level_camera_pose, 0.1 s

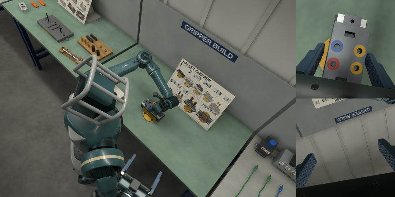R 88 830 254, 51 7 86, -86 -8 51, 110. L 167 1150 739, -39 85 37, 70 1 72, 72. Base. Camera 1253, 9 82 57, 99 -11 0
R522708314551507586414492551110 L542788435461585537570501572072 B500500500

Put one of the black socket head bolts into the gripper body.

L542784435462585537568499573072
